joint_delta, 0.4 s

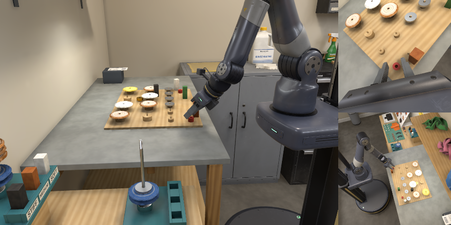R joints -9 35 124 -101 31 -33, 438 -51 942, 47 -43 -77, -68 -74 0, 37. Torso joints 566. Base. Camera 653 862 1302, -14 -92 -36, -99 15 -2

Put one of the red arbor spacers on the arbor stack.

R500534500444508565500 B500500500
